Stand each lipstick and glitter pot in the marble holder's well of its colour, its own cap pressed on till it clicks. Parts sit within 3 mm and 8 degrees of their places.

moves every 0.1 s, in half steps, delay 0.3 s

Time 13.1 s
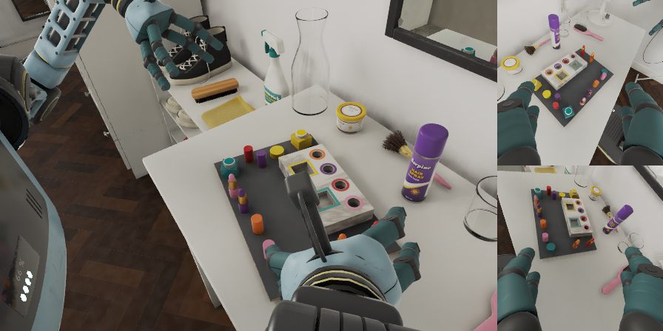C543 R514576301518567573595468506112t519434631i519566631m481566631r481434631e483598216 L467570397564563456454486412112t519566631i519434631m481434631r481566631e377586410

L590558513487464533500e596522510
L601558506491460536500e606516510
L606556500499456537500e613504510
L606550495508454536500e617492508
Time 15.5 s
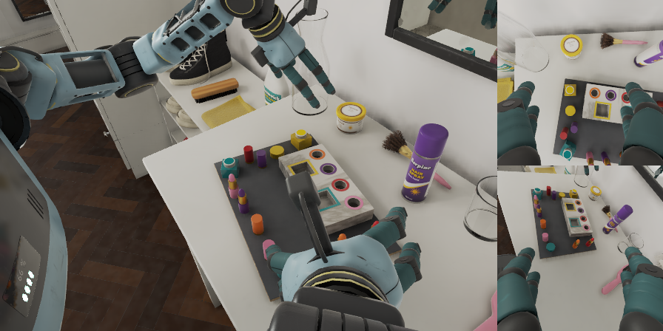C543 R514576301518566573595468506112t519434631i519566631m481566631r481434631e483598216 L516588406542588521545500411112t519566631i519434631m481434631r481566631e431579414

L501510508t500488500i500512500m500512500r500488500
L507522518499498502500t500488500i500512500m500512500r500488500
L509532527498498503500t500489500i500511500m500511500r500489500
L513542532496498505500t500489500i500511500m500511500r500489500
L512550537498498506500t500489500i500511500m500511500r500489500
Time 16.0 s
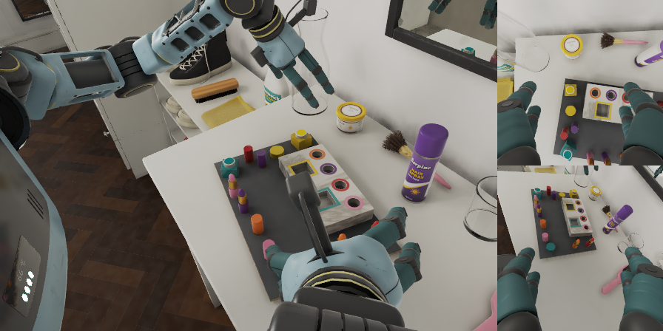C543 R514576301518566573595468506112t519434631i519566631m481566631r481434631e483598216 L516589406542588521545500411107t519562631i519438631m481438631r481562631e430579414

L513556535498498506500t500489500i500511500m500511500r500489500
L513558532498498506500t500489500i500511500m500511500r500489500
L509558524t500489500i500511500m500511500r500489500
L505556516t500489500i500511500m500511500r500489500
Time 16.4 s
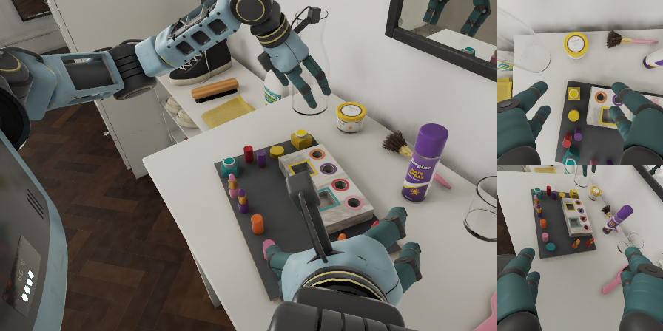C543 R514576301518566573595468506112t519434631i519566631m481566631r481434631e483598216 L518595411539590520546500411078t519546631i519452631m481452631r481548631e430580413

L501550508500500500500t500489500i500512500m500512500r500488500
L499544504t500495500i500510500m500510500r500490500
L500532500t500495500i500506500m500506500r500494500
L498524499t500497499i500503499m500503499r500497499
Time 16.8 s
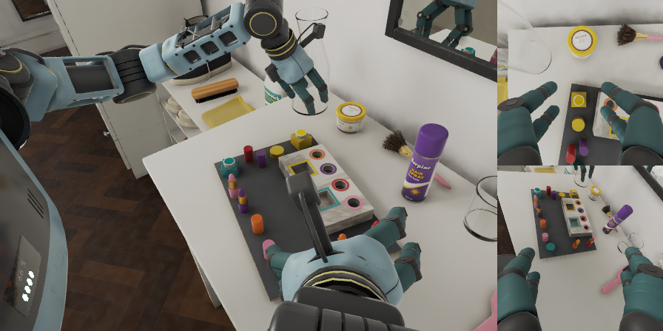C543 R515576301518566573595468506112t519434631i519566631m481566631r481434631e483598216 L520605416536591519547500412052t519533631i519465632m481465632r481535632e429582413

Lt500493498i500508498m500508498r500492498
Lt500499500i500502500m500502500r500498500
hold
L498500499
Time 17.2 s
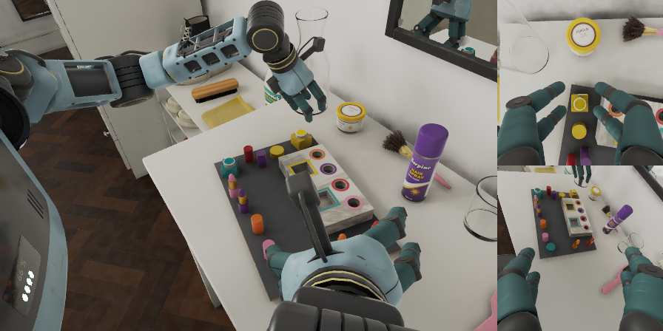C543 R514576301518567573595468506112t519434631i519566631m481566631r481434631e483598216 L521612416536591519547500412036t519526631i519473631m481473631r481527631e428584412

hold
Lt500501500i500499500m500499500r500501500
L498508499
L498522499
L498540499
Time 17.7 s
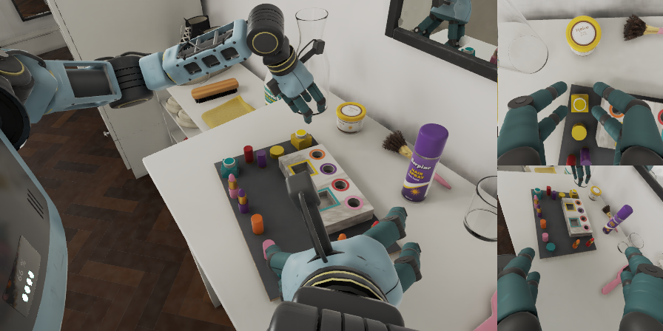C543 R514576301518566573595468506112t519434631i519566631m481566631r481434631e483598216 L521613416536591519547500412033t519524631i519476631m481476631r481524631e428585412

L498550499e492510497
L498552499
L497546500500498500500
L497536500t500495500i500506500m500506500r500494500
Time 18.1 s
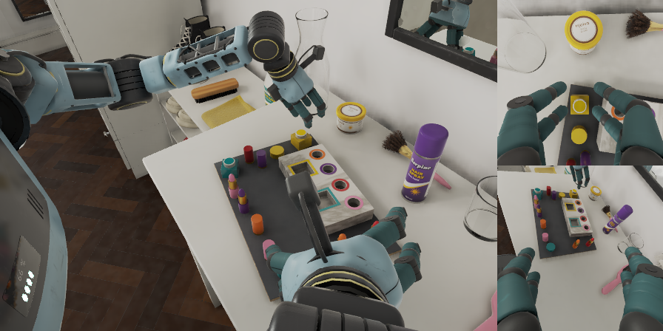C543 R514576301518566573595468506112t519434631i519566631m481566631r481434631e483598216 L521617416536591519547500412034t519525631i519475631m481475631r481525631e427586412

L497524498
L498514499t500495500
Lt500495500i500506500m500506500r500494500
Lt500495500i500506500m500506500r500494500
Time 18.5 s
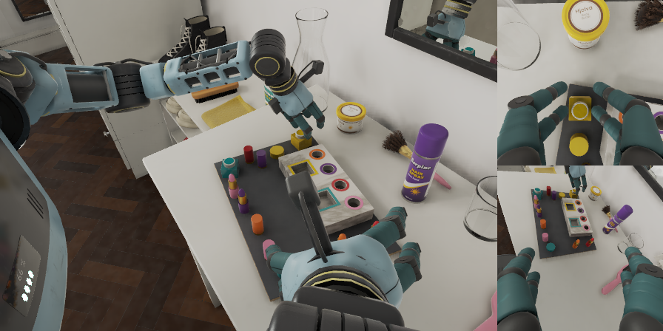C543 R514576301518566573595468506112t519434631i519566631m481566631r481434631e483598216 L521624416536591519547500412029t519523631i519477631m481477631r481523631e426587411

Lt500495500i500506500m500501500r500499500
L498500499t500495500i500506500
Lt500495500i500506500
Lt500495500i500506500
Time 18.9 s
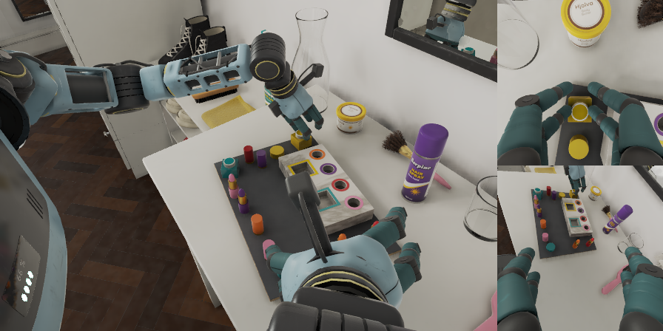C543 R514576301518566573595468506112t519434631i519566631m481566631r481434631e483598216 L521626416536591519547500412016t519517631i519484631m481481632r481519632e425588411

Lt500495500i500506500
Lt500495500i500506500
Lt500495500
Lt500498499i500504498m500506498r500494498
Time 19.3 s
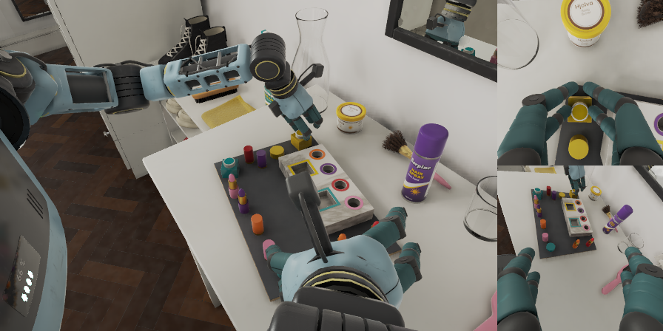C543 R514576301518566573595468506112t519434631i519566631m481566631r481434631e483598216 L521626416536591519547500412004t519511631i519491631m481481632r481519632e425588411

Lt500496497i500508495m500511496r500489496
Lt500498498i500504497m500507498r500493498
hold
L498490499
L498474499
L498454489500502500500
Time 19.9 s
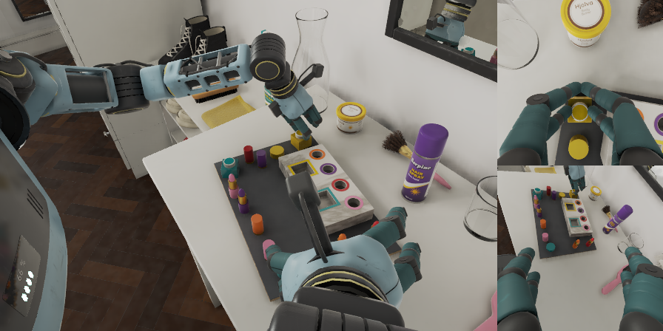C543 R514576301518566573595468506112t519434631i519566631m481566631r481434631e483598216 L521626416536591519547500412000t519507630i519494630m481482631r481518631e425588411

L496438469500506500500
L493442440500510500500
L492458411500514500500
L491478390500516500500
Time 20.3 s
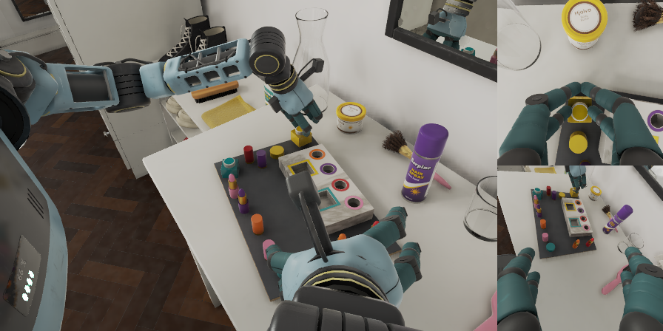C543 R515576301518567573595468506112t519434631i519566631m481566631r481434631e483598216 L521621416536591519547500412000t519507630i519494630m481482631r481518631e426587411

L490492382500518500500e518512483
L491500390500516500500
L492508411500514500500
L494510438
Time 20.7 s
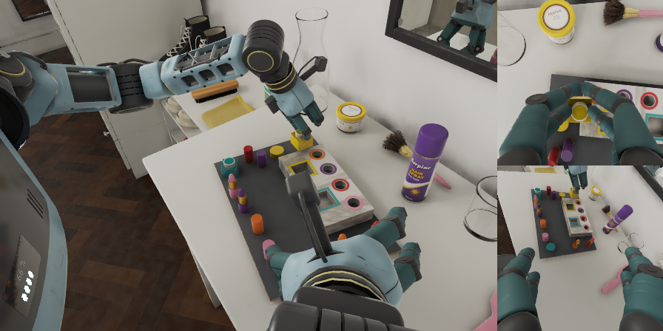C543 R514576301518567573595468506112t519434631i519566631m481566631r481434631e483598216 L519615401537591517540500408000t519507630i519494630m481482631r481518631e428587410

L495508466499506502500
hold
hold
L498500499
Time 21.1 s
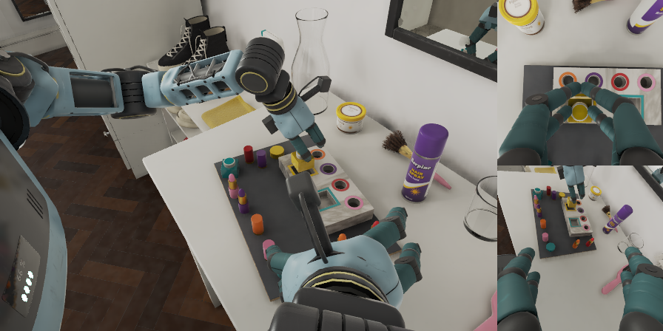C543 R514576301518566573595468506112t519434631i519566631m481566631r481434631e483598216 L519616387539591514533501406000t519507630i519494630m481482631r481518631e430590407

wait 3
L499500502t500499499
L499504502500498500500
L499508502
L498512499t500498499
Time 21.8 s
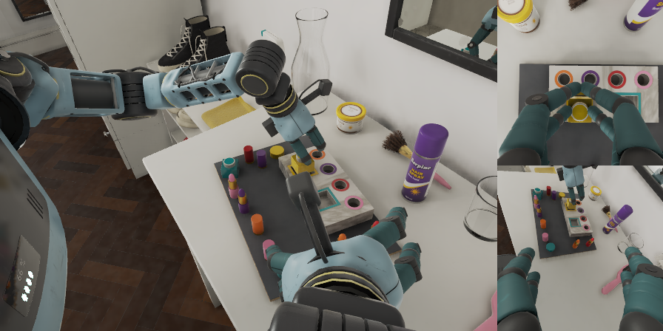C543 R514576301518566573595468506112t519434631i519566631m481566631r481434631e483598216 L519617386538591513533500405000t519507630i519494630m481482631r481518631e430590407

L498512499
L498512499
L498512499
L498512499
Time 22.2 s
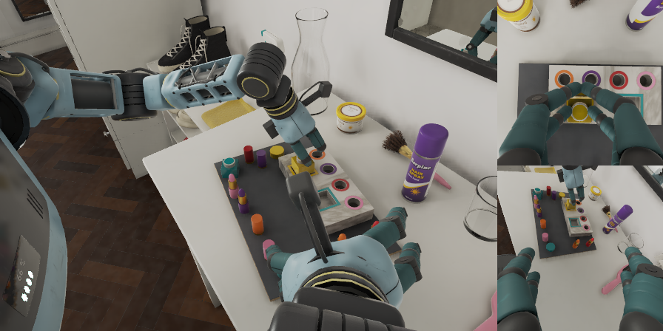C543 R514576301518566573595468506112t519434631i519566631m481566631r481434631e483598216 L519618386538592514533500406000t519508630i519494630m481482631r481518631e430590407

L498510499
L497510500
L497508500
hold
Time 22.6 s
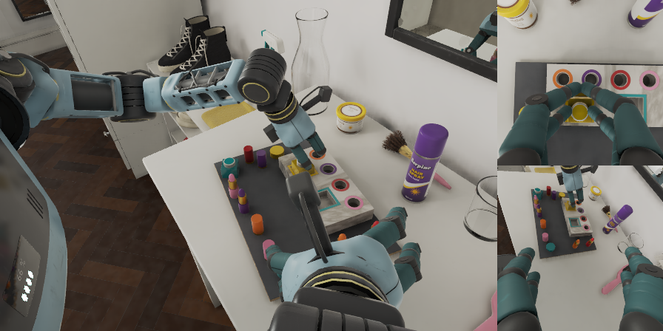C543 R514576301518566573595468506112t519434631i519566631m481566631r481434631e483598216 L519620386538592514533500406000t519508630i519494630m481482631r481518631e430591406

hold
hold
hold
hold
hold
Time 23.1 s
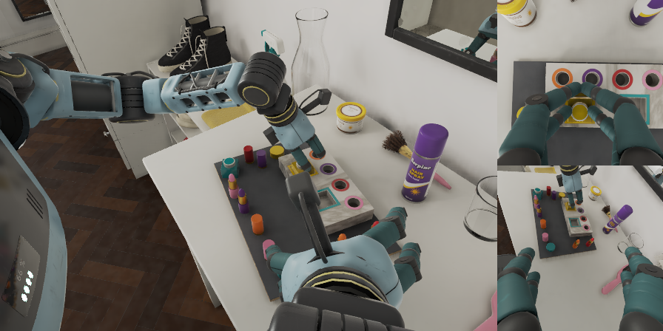C543 R514576301518566573595468506112t519434631i519566631m481566631r481434631e483598216 L519622386538592514533500406000t519508630i519494630m481482631r481518631e429592406

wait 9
Lt500498500
L498496499t500501500i500500499m500505499r500495499
L498484499t500512501i500487501m500496500r500504500
L500472500500498500500t500519501i500479501m500491500r500509500
L498464503500494500500t500518501i500480501m500491500r500510500
L494466508499492502500t500510500
L490476513497486500500r500503500
L489486517496482502500
L486494522496474502500
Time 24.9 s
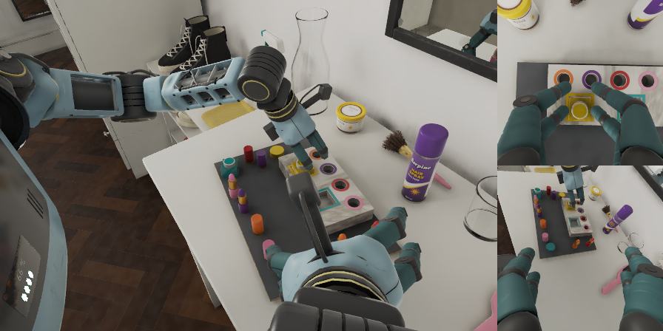C543 R514576301518566573595468506112t519434631i519566631m481566631r481434631e483598216 L519618387538592514534500406030t519524632i519478631m481475631r481525631e430591406

L485500526496470505500
L483500529496466505500
L480500533496462505500e499496504
L478500536496460505500
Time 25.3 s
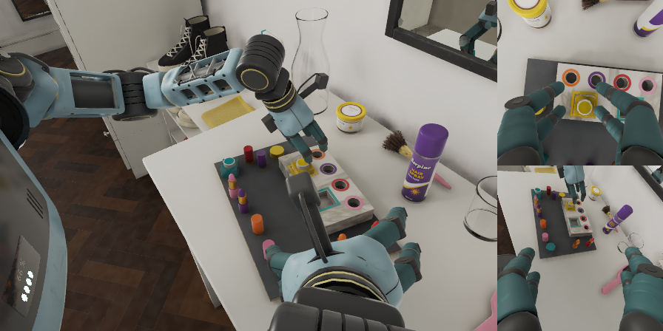C543 R514576301518566573595468506112t519434631i519566631m481566631r481434631e483598216 L517615389536592516543499410039t519528631i519472631m481472631r481528631e430590407

L477500537496458505500
L477500537494456505500
L477500537494456505500
L477500537494456505500
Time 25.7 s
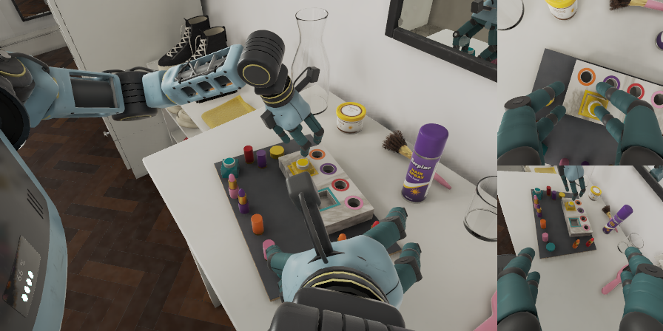C543 R514576301518566573595468506112t519434631i519566631m481566631r481434631e483598216 L514616395529593520561498421039t519528631i519472631m481472631r481528631e430590407

L475500536495458506500
L475500536496458505500
L476500535496460505500
L479500531496464505500
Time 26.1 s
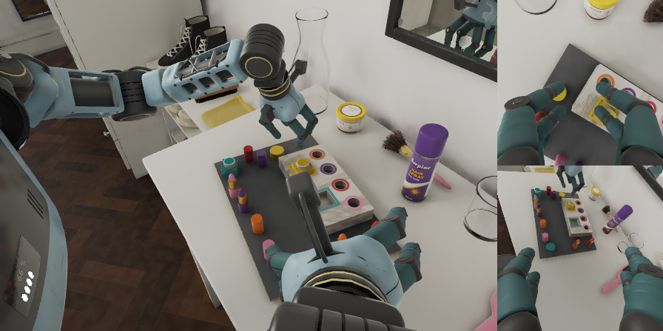C543 R514576301518566573595468506112t519434631i519566631m481566631r481434631e483598216 L510616401521595523578497438039t519528631i519472631m481472631r481528631e429590407

L479504527496466505500
L483520522496472505500
L485540519498476503500
L489552514499482502500e488510499
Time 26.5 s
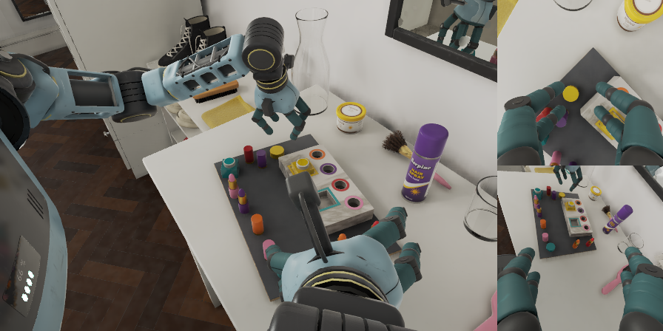C543 R514576301518566573595468506112t519434631i519566631m481566631r481434631e483598216 L507616407513596524591498458039t519528631i519472631m481472631r481528631e429591407

L493550510499488502500
L494534505
hold
hold
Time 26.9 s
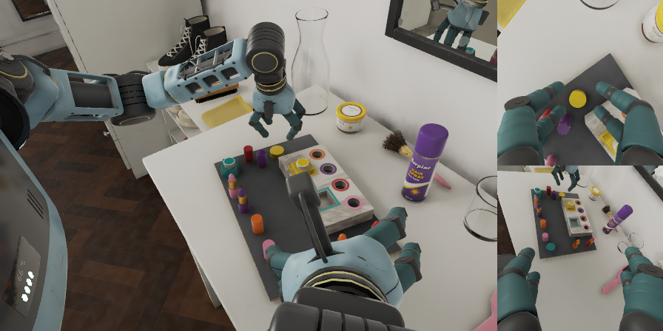C543 R514576301518566573595468506112t519434631i519566631m481566631r481434631e483598216 L504621410507597524596500472039t519528631i519472631m481472631r481528631e428592406

L498500499
hold
hold
L498510499
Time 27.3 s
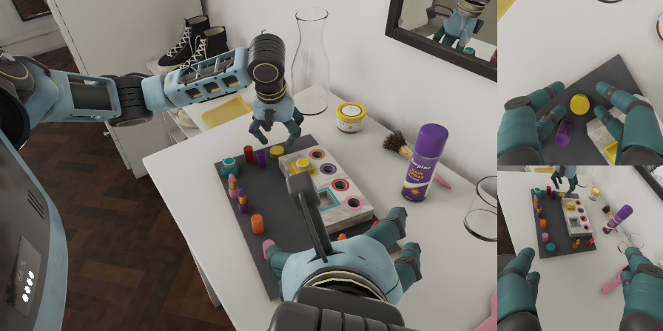C543 R514576301518566573595468506112t519434631i519566631m481566631r481434631e483598216 L504626411506597524597500474039t519528631i519472631m481472631r481528631e427593407

L498522499501498498500
L498530499
L498530499t500495500i500505500m500506500r500494500
L498522499500500500500
L498514499t500495500i500505500r500494500
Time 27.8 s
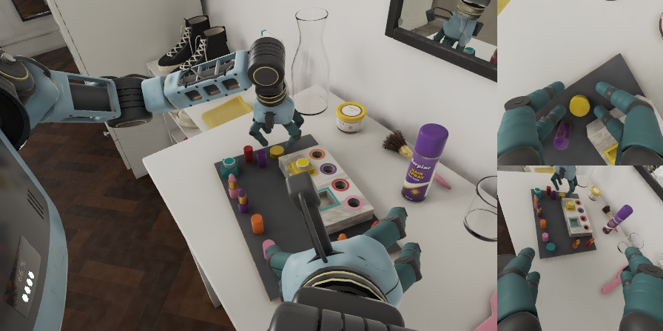C543 R514576301518566573595468506112t519434631i519566631m481566631r481434631e483598216 L504628411506597524597500475039t519528631i519472631m481472631r481528631e426593406

Lt500495500i500505500m500506500r500494500
Lt500495500i500505500m500501500r500499500
Lt500495500i500505500
Lt500495500i500505500
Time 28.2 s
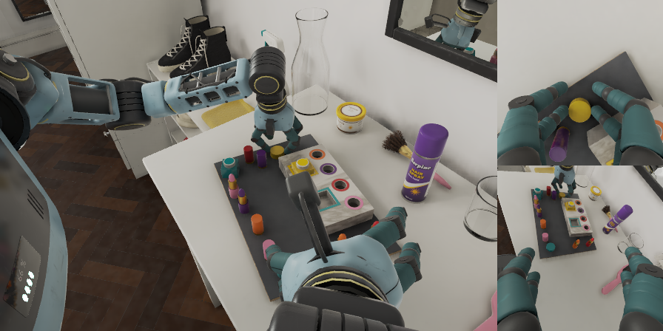C543 R514576301518566573595468506112t519434631i519566631m481566631r481434631e483598216 L504632411506597524597500475029t519523631i519477631m481477631r481523632e426595406

Lt500495500i500505500
Lt500495500i500505500
Lt500495500i500505500
Lt500495500i500505500
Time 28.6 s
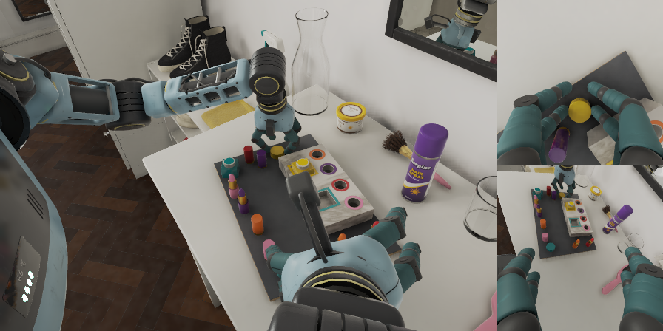C543 R514576301518566573595468506112t519434631i519566631m481566631r481434631e483598216 L504632411506597524597500475017t519516631i519483631m481476632r481523632e426595406

Lt500494500i500505500
Lt500494500i500505500
Lt500495500i500505500
Li500505500
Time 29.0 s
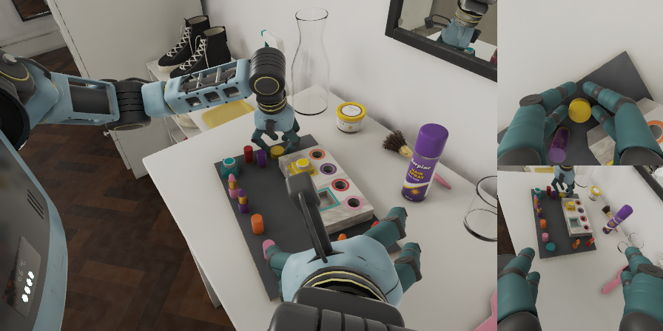C543 R514576301518566573595468506112t519434631i519566631m481566631r481434631e483598216 L504632411506597524597500475006t519510631i519488631m481476632r481523632e426595406

Lt500497498i500504498m500507498r500493498
Li500504497
Li500504497m500507498r500493498
L498496499
L498478499
L500456497500502500500
L502430494500508500500
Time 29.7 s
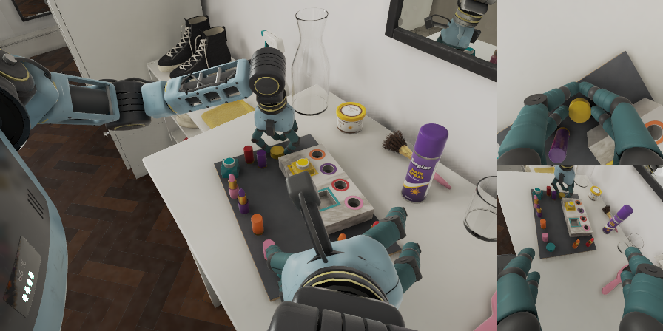C543 R514576301518566573595468506112t519434631i519566631m481566631r481434631e483598216 L504632411506597524597500475000t519505631i519492631m481477631r481522631e426595406

L506414489500512500500
L510424480500520500500
L515444474500526500500
L519470469500532500500
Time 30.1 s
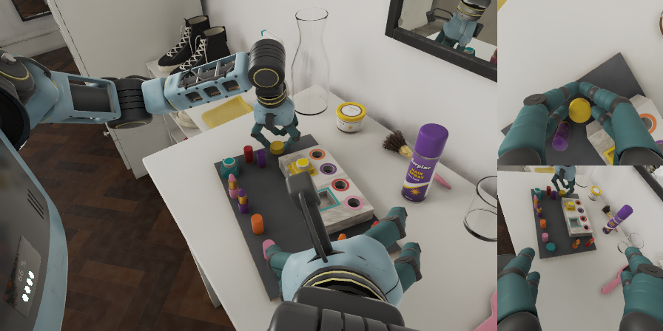C543 R514576301518566573595468506112t519434631i519566631m481566631r481434631e483598216 L504626411507597524596500473000t519505631i519492630m481477631r481522631e427593406

L522486464500536500500e516488499
L523496460500540500500t500498499
L524498458500544500500
L524498455500546500500
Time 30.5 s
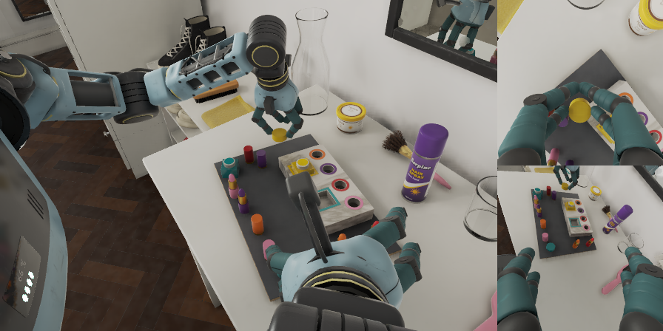C543 R514576301518566573595468506112t519434631i519566631m481566631r481434631e483598216 L506616407510597523592500461000t519505631i519492630m481477631r481522631e431591406

L525500454500546500500
L527498455500544500500t500498499
L525498457500544500500i500503498
L524498458498542499500
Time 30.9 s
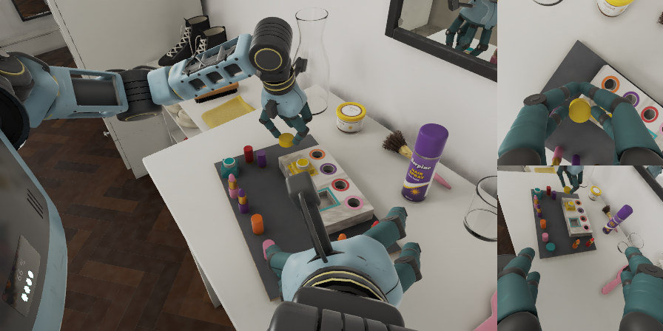C543 R514576301518566573595468506112t519434631i519566631m481566631r481434631e483598216 L511616400515597520580500440000t519505630i519492630m481477631r481522631e433589406

L519500462498538499500
L517500465500534497500i500503499
L515500471501528498500
L510506477500522500500
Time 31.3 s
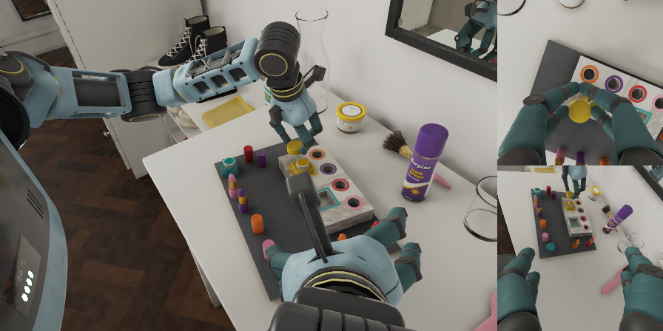C543 R515576301518566573595468506112t519434631i519566631m481566631r481434631e483598216 L515616393519597516563501422000t519505630i519492630m481477631r481522631e436589404

L506510485500514500500
L503510492
L500506497
L498502499500502500500
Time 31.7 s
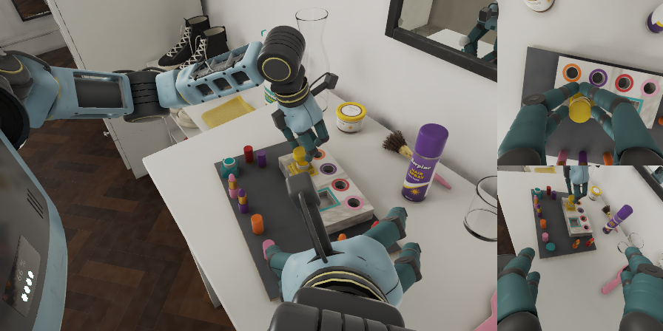C543 R514576301518566573595468506112t519434631i519566631m481566631r481434631e483598216 L518616388522597512548500412000t519505630i519492630m481477631r481522631e438589403

hold
hold
hold
Li500504499
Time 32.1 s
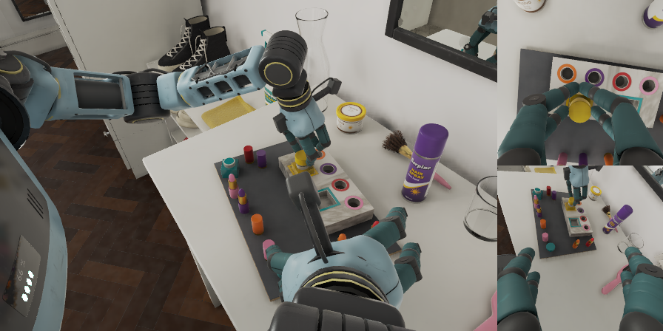C543 R514576301518566573595468506112t519434631i519566631m481566631r481434631e483598216 L519617387522597512545500411000t519505630i519492630m481477631r481522631e438589403

hold
L497502500
L497508500
L497510500
L497510500
L497510500
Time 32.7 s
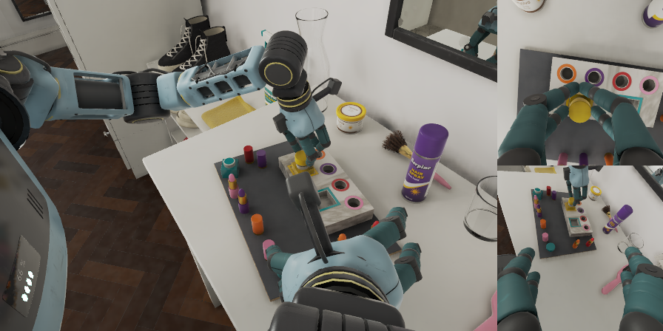C543 R514576301518566573595468506112t519434631i519566631m481566631r481434631e483598216 L519618387522597511545500411000t519505630i519492631m481477631r481522631e438589403

L498510499
L498510499
L498508499
hold
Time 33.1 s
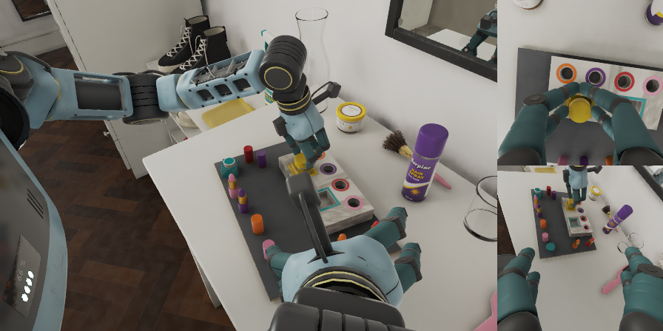C543 R514576301518566573595468506112t519434631i519566631m481566631r481434631e483598216 L519620387522597511545500411000t519505630i519492631m481477631r481522631e437590403

hold
hold
Lt500499499i500503498
L497498500t500504501i500497500m500504499r500497499
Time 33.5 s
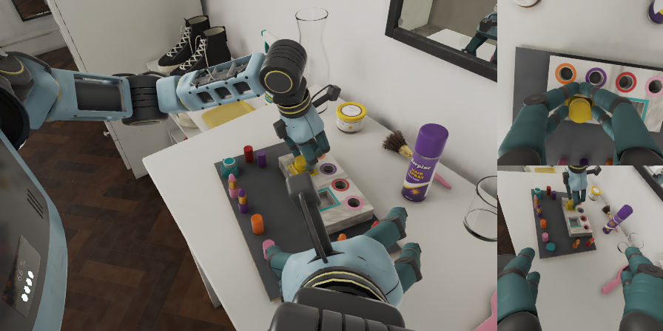C543 R514576301518566573595468506112t519434631i519566631m481566631r481434631e483598216 L519621387522597512545500411000t519505630i519492631m481477631r481522631e437591402

L497496500t500515501i500487501m500499500r500501500
L497492500t500521501i500481501m500495500r500505500
L498486499
L500480500i500490500m500496500r500504500
L500478500m500498500r500502500
L500478500t500494500i500506500m500505500r500495500
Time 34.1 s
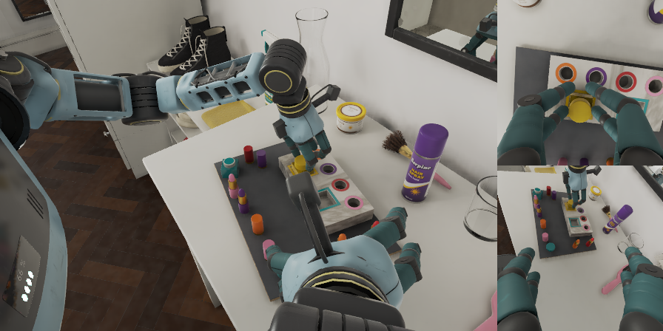C543 R515576301518566573595468506112t519434631i519566631m481566631r481434631e483598216 L519621387522597511545500411019t519518631i519483631m481476631r481524631e437591403

L498482499t500494500i500506500
L497486500t500494500i500506500r500494500
Lt500494500i500506500m500506500r500494500
L497494500t500494500i500506500m500505500r500494500
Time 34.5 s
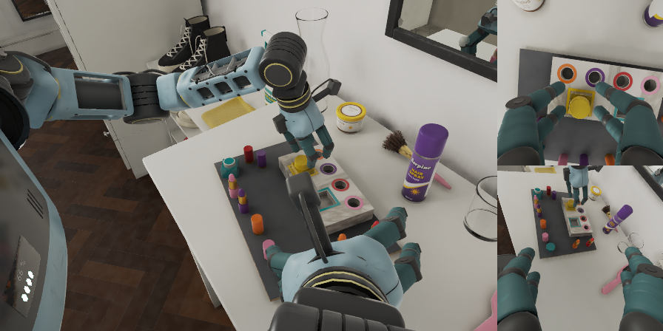C543 R514576301518566573595468506112t519434631i519566631m481566631r481434631e483598216 L519618387522597511545500411036t519526631i519474631m481473631r481527631e438590403

Lt500494500i500506500m500506500r500494500
L498498499t500494500i500506500m500506500r500494500
L498502499t500494500i500506500m500506500r500494500
Lt500494500i500506500m500506500r500494500
